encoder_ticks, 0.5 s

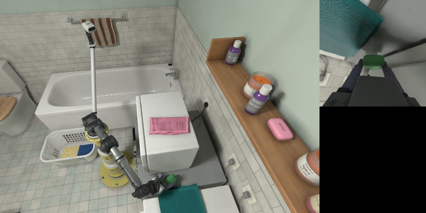R joints 52 56 12 47 54 68 70, 533 -397 918, 67 36 -65, -54 84 -8, 51. Camera 446 -668 1953, 4 64 -77, 100 -6 1
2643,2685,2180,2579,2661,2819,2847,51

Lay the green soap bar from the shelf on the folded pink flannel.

2648,2677,2170,2577,2661,2832,2867,45
